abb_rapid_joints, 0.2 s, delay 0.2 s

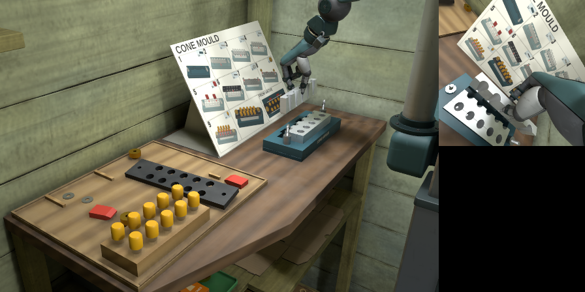R joints -77 25 112 15 -15, 170 511 139, 12 -18 -98, 2 98 -18, 0, tips 16 39 123, 16 59 125, 7 45 63. Torso joints 624. Base. Camera -864 49 515, 74 51 -44, 57 -82 1
MoveAbsJ [-77.2,25.0,112.1,15.3,-14.6], vmax, fine, tool0;
g_MoveTo 0.0;
Set_thumb [16.1,38.5,123.3];
Set_index [16.5,58.5,124.8];
Set_middle [6.7,44.8,62.6];
Set_torso [623.7];
Set_base [0.0,0.0,0.0];

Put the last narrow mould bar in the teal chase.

MoveAbsJ [-77.0,26.2,113.7,11.0,-15.3], vmax, fine, tool0;
Set_thumb [18.1,51.7,118.2];
Set_index [18.9,44.1,119.0];
Set_middle [6.7,44.6,62.8];
Set_base [0.1,0.0,0.0];
